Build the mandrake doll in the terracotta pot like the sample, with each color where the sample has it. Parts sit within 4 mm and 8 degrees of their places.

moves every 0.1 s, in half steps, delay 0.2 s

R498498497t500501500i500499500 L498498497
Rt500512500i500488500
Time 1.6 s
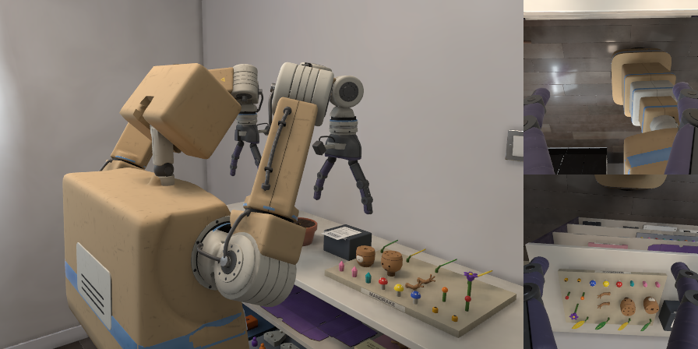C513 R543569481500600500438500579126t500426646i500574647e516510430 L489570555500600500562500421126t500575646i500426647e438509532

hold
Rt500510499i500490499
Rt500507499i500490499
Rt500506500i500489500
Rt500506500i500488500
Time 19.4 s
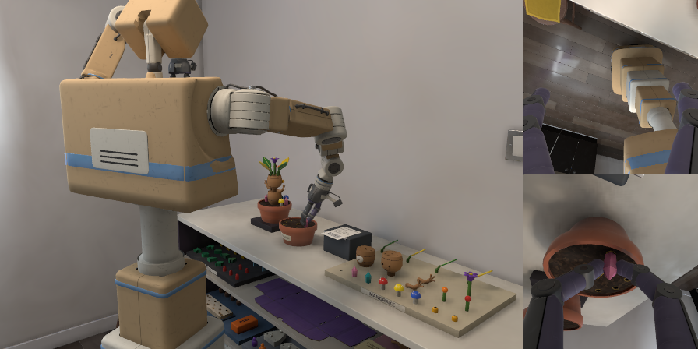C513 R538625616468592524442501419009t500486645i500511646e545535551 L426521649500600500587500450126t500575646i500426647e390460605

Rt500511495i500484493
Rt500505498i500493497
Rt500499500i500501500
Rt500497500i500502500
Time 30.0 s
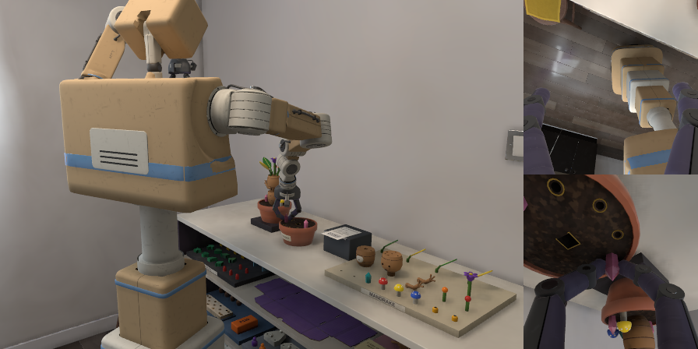C513 R522626633501591541401496510008t500489646i500514646e537539557 L426521649500600500587500450126t500575646i500426647e390461605

Rt500498500i500502500
R499496498t500496500i500504500
Rt500493499i500506499
R498492497t500493500i500506500
R499478496t500496500i500502500
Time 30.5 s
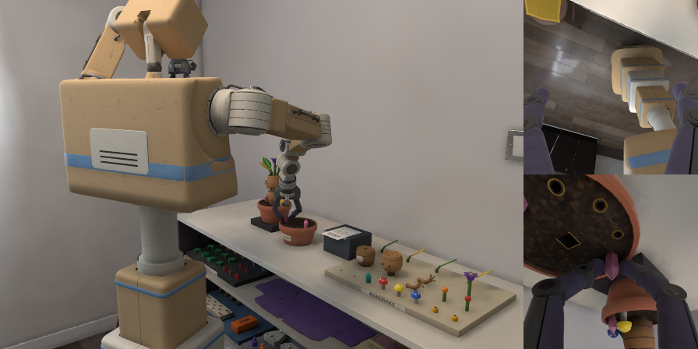C513 R522626634501591541401497510015t500485646i500517647e537539557 L426521649500600500587500450126t500575646i500426647e390461605

R499460496
R503442490
R508434480499498498500
R526452447496490498500
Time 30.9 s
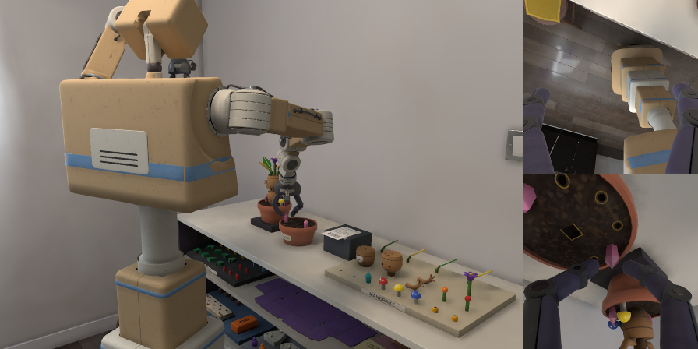C513 R522618633501591541401497510024t500480646i500520646e539534556 L426521649500600500587500450126t500575646i500426647e390461605

R544472413492478496500e562470442
R556490392490466493500e568474423
R561502381489458491500e563478416
R561508381487454492500
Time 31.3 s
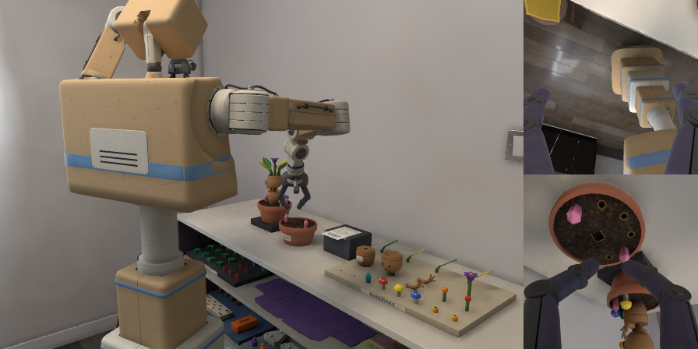C513 R530612617499593537400501496024t500480646i500520646e551528544 L426521649500600500587500450126t500575646i500426647e390460605

R561510381488452494500
R559510380488450494500
R559508380491450494500
R559508382491450494500
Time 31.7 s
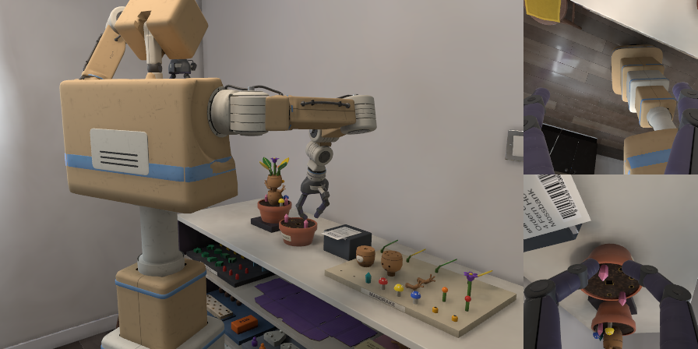C513 R542614595494595530406504466024t500480646i500520646e560526529 L426521649500600500587500450126t500575646i500426647e390461605

R559510382490452497500
R560508384490450497500
R562508383493450497500
R559508382494450499500e501490436
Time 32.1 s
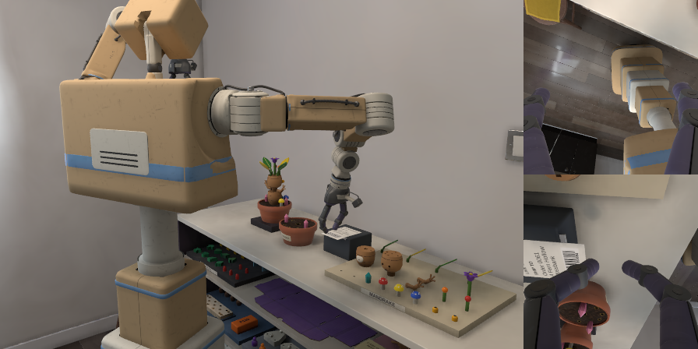C513 R555616570488597521424504435024t500480646i500520646e566524509 L426521649500600500587500450126t500575646i500426647e390461605

R559508382494452499500
R554514393494460499500
R547524403496468501500
R532538431497480500500
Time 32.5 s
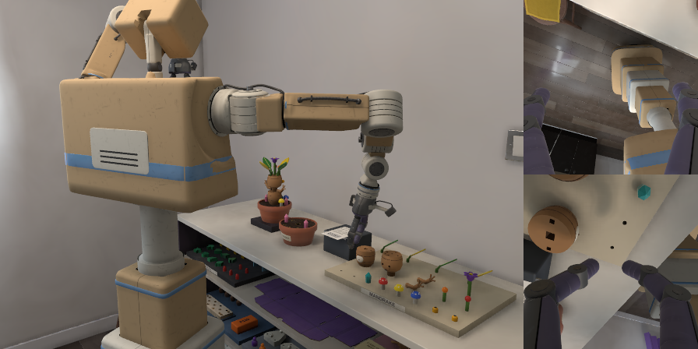C513 R569619543482598511453501412024t500480646i500520646e565523491 L426521648500600500587500450126t500575646i500426647e390461606

R518546460
R507542483499496498500
R499530496
R496514501500500500500
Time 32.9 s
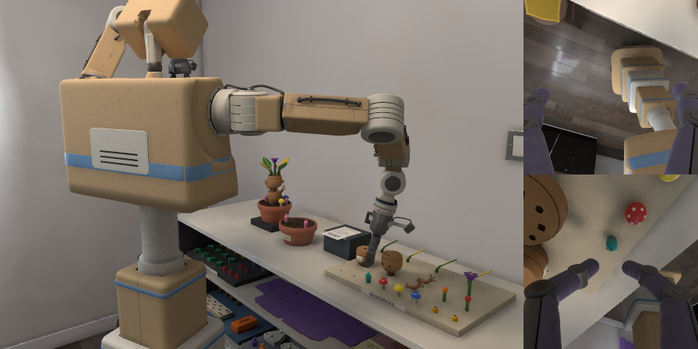C513 R575628533481598508462500408024t500480646i500520646e565526490 L426521649500600500587500450126t500575646i500426647e390461606

hold
hold
hold
hold
hold
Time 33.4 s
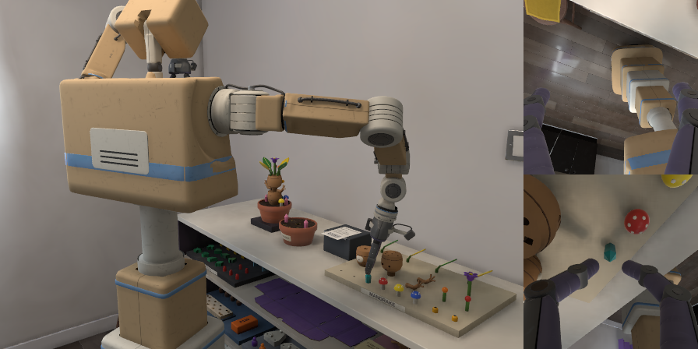C513 R574631533480598508462500408024t500480646i500520646e565527491 L426521649500600500587500450126t500575646i500426647e390461606

R496494501
hold
R496496501
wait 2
R497504500
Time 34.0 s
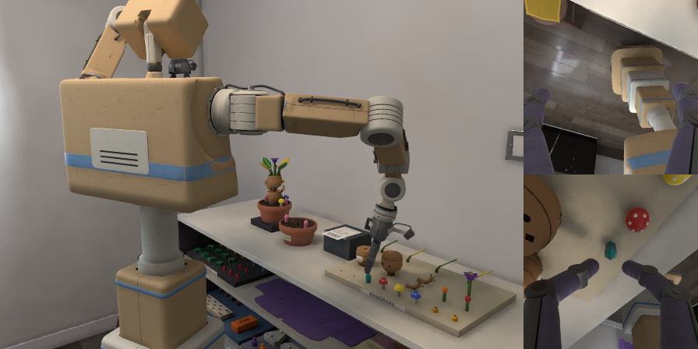C513 R574630533480598508462500408024t500480646i500520646e565527491 L426521649500600500587500450126t500575646i500426647e390461606

R497510500
R499520498
R497524500
R497520500
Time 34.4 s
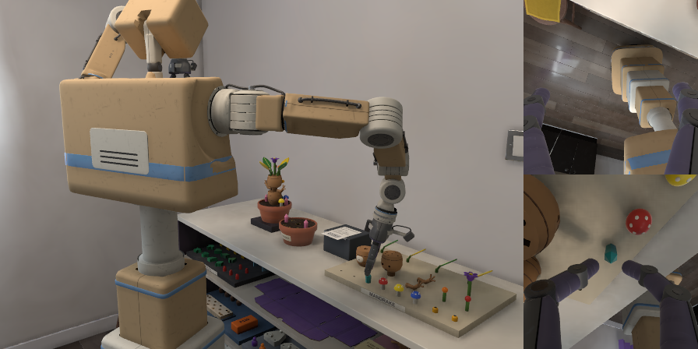C513 R574632533480598508462500408024t500480646i500520646e565527491 L426521649500600500587500450126t500575646i500426647e390461606

R497510500
hold
R497498500
hold
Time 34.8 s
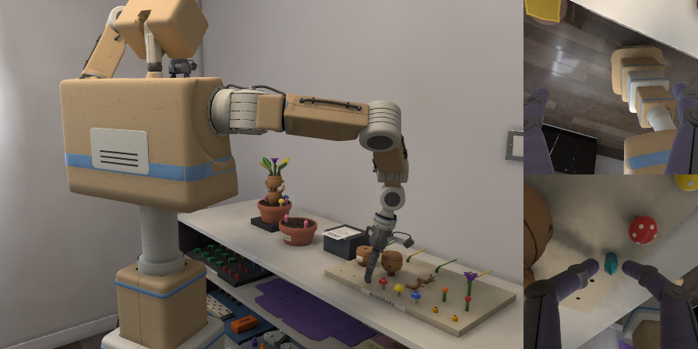C513 R574637533480598508462500408024t500480646i500520646e565529494 L426521649500600500587500450126t500575646i500426647e390461606

hold
R499500498t500505500i500496500
hold
Rt500505500i500496500
Rt500505500i500496500
Rt500505500i500496500
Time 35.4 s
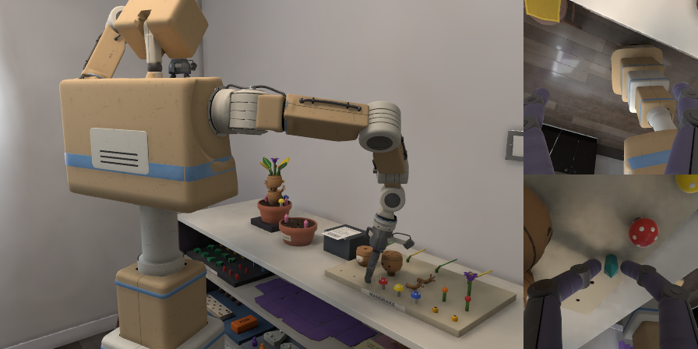C513 R574637533480598508462500408016t500484646i500517646e565530494 L426521649500600500587500450126t500575646i500426647e390461606

Rt500505500i500495500
R496498498t500504498i500493497
R496496498t500508496i500486494
R496492498t500512494i500481491
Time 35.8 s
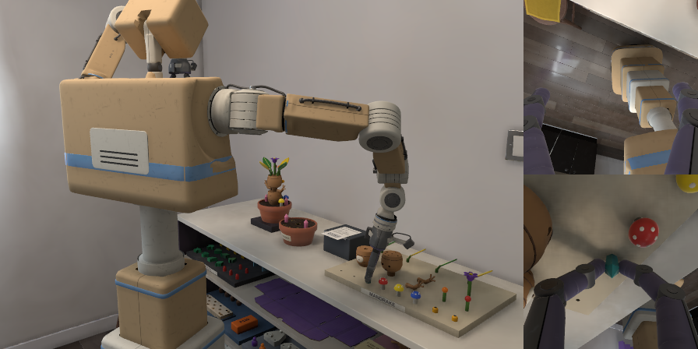C513 R574637533481598508462500408011t500487647i500515647e565530494 L426521649500600500587500450126t500575646i500426647e390461606

R497484500
R497470500t500513495i500481492
R496454501
R489434513
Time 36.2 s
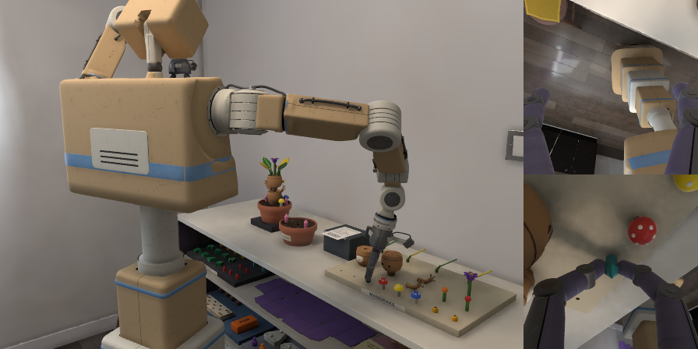C513 R574635533481598508462500408009t500488646i500513646e565528492 L426521649500600500587500450126t500575646i500426647e390461606

R480420531
R462430561500504500500
R443448589500508500500
R433466606500508500500
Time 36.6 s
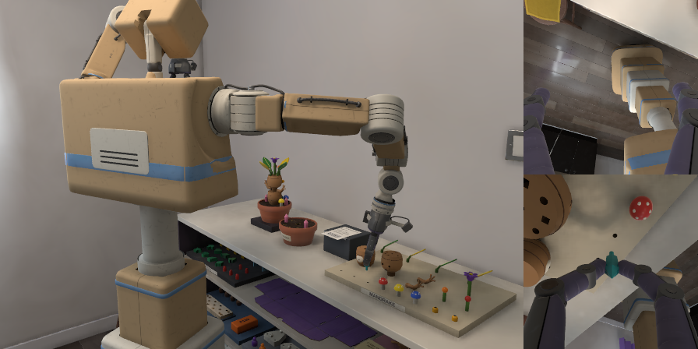C513 R572622538481598509461501408009t500488646i500513646e565524491 L426521648500600500587500450126t500575646i500426647e390461606

R429478614498508501500
R430484613500510500500
R428482612500510500500
R428482610501510502500
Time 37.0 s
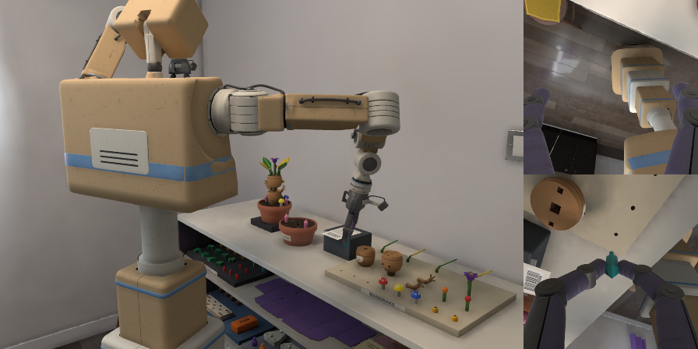C513 R560616557482598509456500410009t500488646i500513646e566523503 L426521649500600500587500450126t500575646i500426647e390461606

R428482612501510502500
R432484612502510499500
R430482613502510499500
R428482612502510499500e439494607
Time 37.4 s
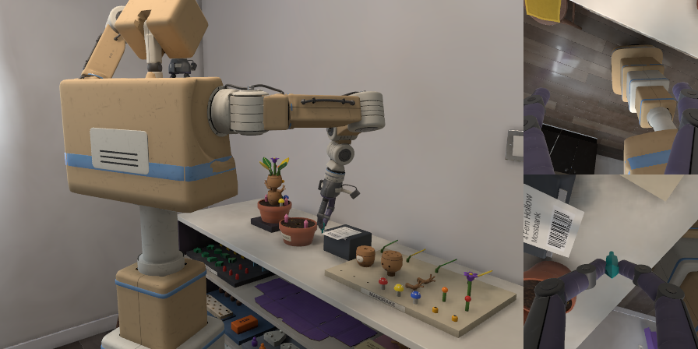C513 R546613581482598510450500413009t500488646i500513646e562523524 L426521649500600500587500450126t500575646i500426647e390461605

R430486608503510500500
R438494600503508500500
R445506585
R461526559502502499500
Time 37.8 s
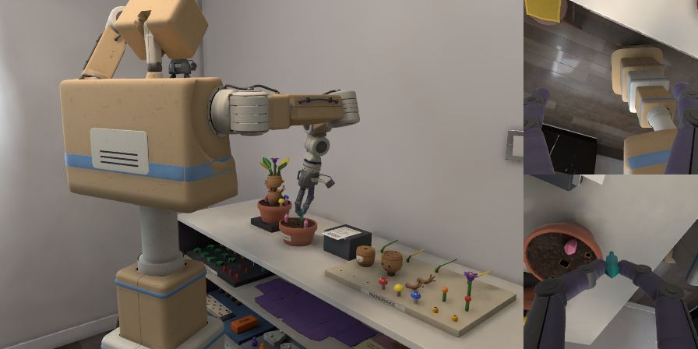C513 R530611608483598512443500418009t500488646i500513646e546523551 L426521649500600500587500450126t500575646i500426647e390461605

R479544532
R494542509
R499530498
R502514496
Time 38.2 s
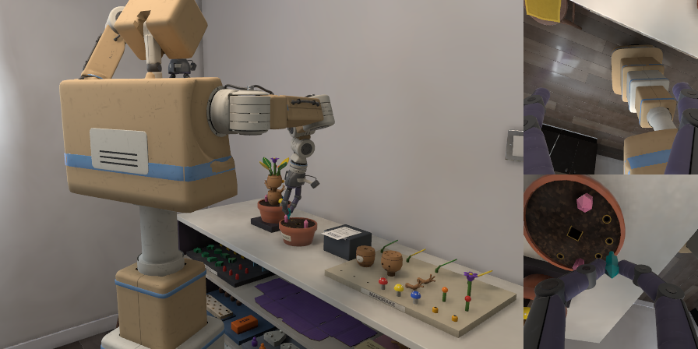C513 R523616619483598512442500419009t500488646i500513646e537527559 L426521649500600500587500450126t500575646i500426647e390461605

R499504496
hold
hold
hold
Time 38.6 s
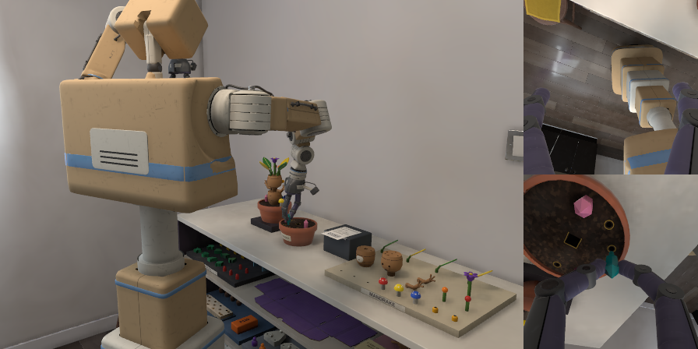C513 R523621619483598513442501419009t500488646i500513646e536530559 L426521649500600500587500450126t500575646i500426647e390461605

hold
R499496496
R500496493
hold
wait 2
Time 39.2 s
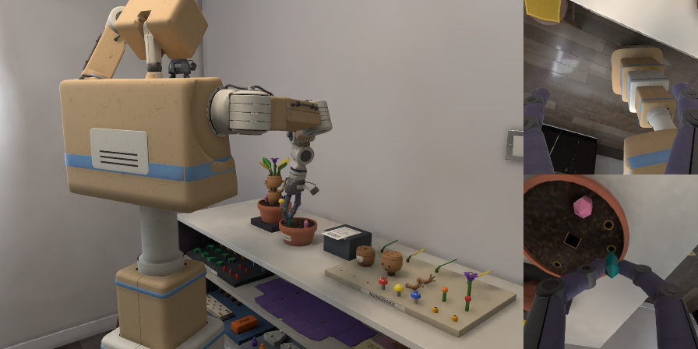C513 R523620619483598513442501419009t500488646i500513646e536530559 L426521649500600500587500450126t500575646i500426647e390461605

R499500498
R499504498
R499508498
R499506498
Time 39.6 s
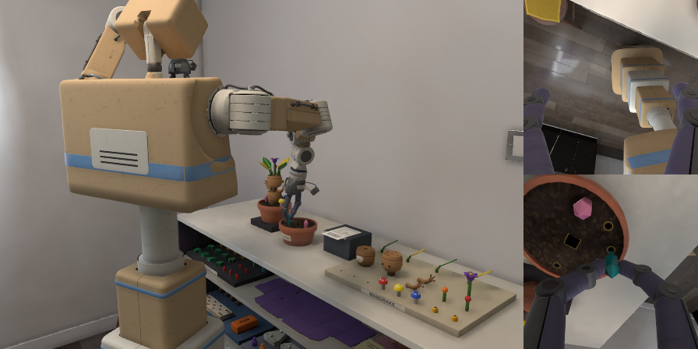C513 R523621619483598513442501419009t500488646i500513646e536530559 L426521649500600500587500450126t500575646i500426647e390461605

R499502498
R498502497
hold
R498502497
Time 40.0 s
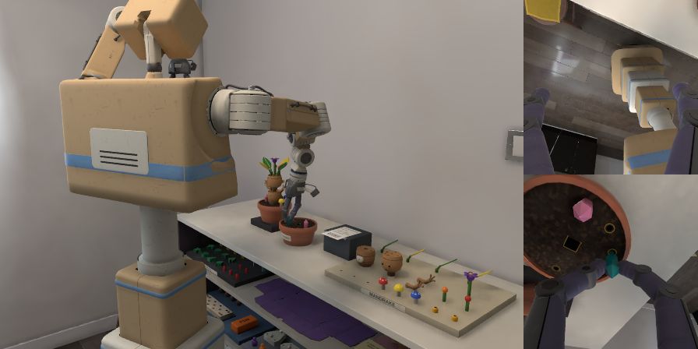C513 R523623619483598513442501419009t500488646i500513646e535531560 L426521649500600500587500450126t500575646i500426647e390461605

R498502497
R498504497
R499506496
R499508496
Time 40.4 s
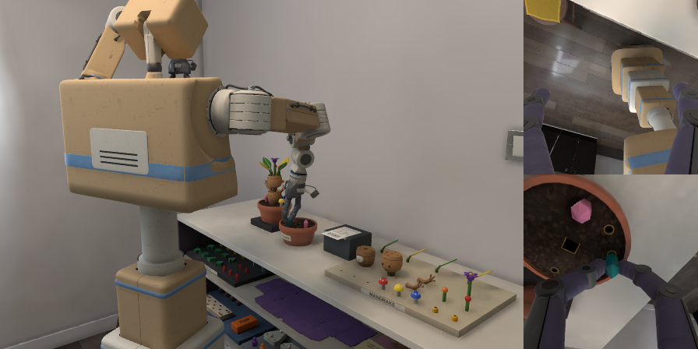C513 R523623619483598513442501419009t500488646i500513646e535532560 L426521649500600500587500450126t500575646i500426647e390461605

R498506497
R498502497
hold
R498496497
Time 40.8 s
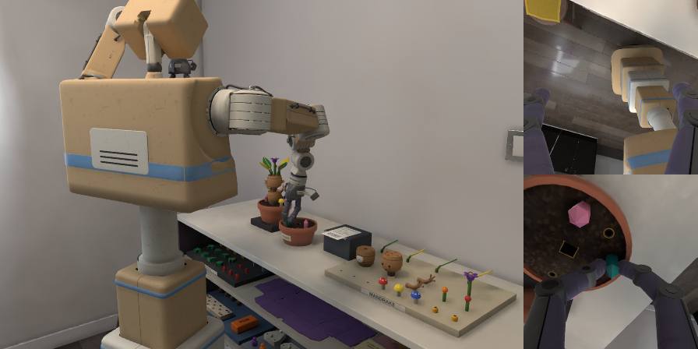C513 R523625619483598513442501419008t500488646i500513646e534533560 L426521649500600500587500450126t500575646i500426647e390461605

hold
hold
hold
hold
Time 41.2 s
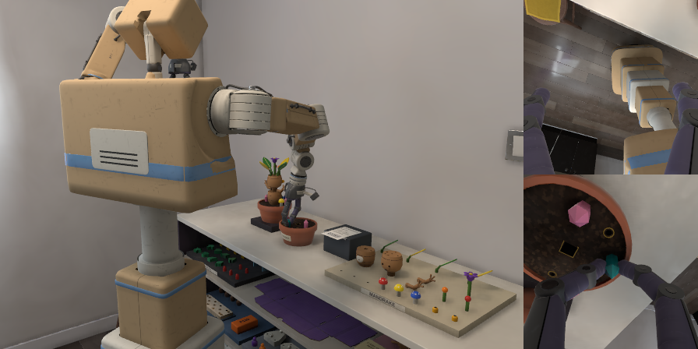C513 R523625619483598513442501419009t500488646i500513646e534533560 L426521649500600500587500450126t500575646i500426647e390461605

hold
Rt500508497i500488496
R499496496t500501499i500498499
Rt500498500i500502500
Rt500496500i500503500
R498496497t500491500i500507500
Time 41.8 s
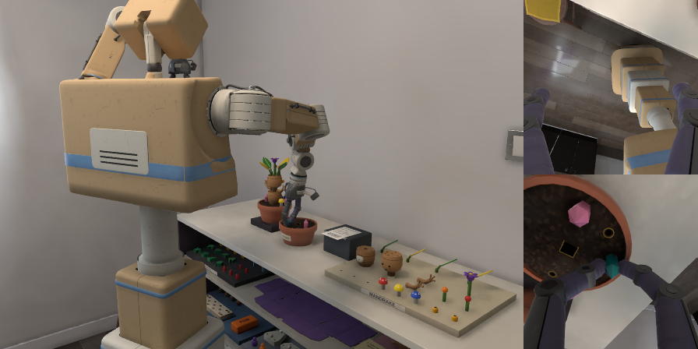C513 R523625619483598513442501419011t500487646i500515647e534533560 L426521649500600500587500450126t500575646i500426647e390461605

R498492497t500487500i500512500
R498478497t500491500i500508500
R499462496
R503444490
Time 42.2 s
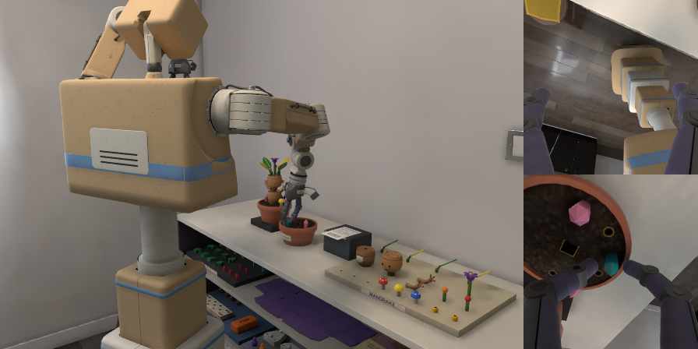C513 R523624619483598513442501419033t500475646i500524647e535532560 L426521649500600500587500450126t500575646i500426647e390461605

R509436479
R527450449500498503500
R548472415501496504500
R563490392502494506500
